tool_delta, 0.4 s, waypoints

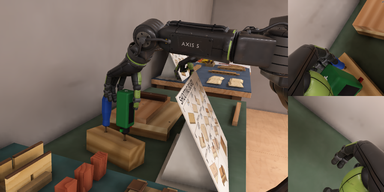R 243 267 1434, 0 100 1, -92 0 39, 47, tips 15 16 124, 24 77 125, 6 78 125, -10 40 67, -21 39 60. L -37 214 722, 1 100 -1, 63 -1 -77, 72, tips 15 -3 124, 21 -91 126, 4 -90 125, -13 -91 122, -27 -92 108. Base. Camera 408, 2 26 97, 100 -7 0

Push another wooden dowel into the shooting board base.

R500500500500500500501t500499500i500500500m500500500l500500500 L500501438500500500501t500500500i500500500m500500500r500500500l500500500 B500500500
